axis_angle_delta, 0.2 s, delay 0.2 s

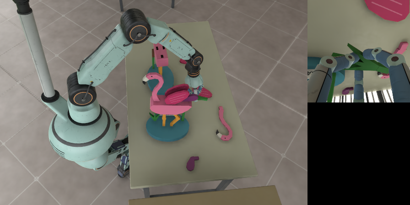R 396 -343 90, -6 -22 -97, 23 -95 20, 22, tips 0 -7 145, 16 8 145, -27 16 147. Base. Camera -327 -672 1201, 41 36 -84, 64 -77 -1

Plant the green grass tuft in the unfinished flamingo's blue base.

position: -0.3 2.2 1.5; rotation: -0.10 0.38 0.92 16.9; gripper: 0.7; thumb: 0.0 1.1 -0.6; index: -1.4 -0.7 -0.7; middle: 2.0 -1.2 -0.8
base: 0.0 0.0 0.0
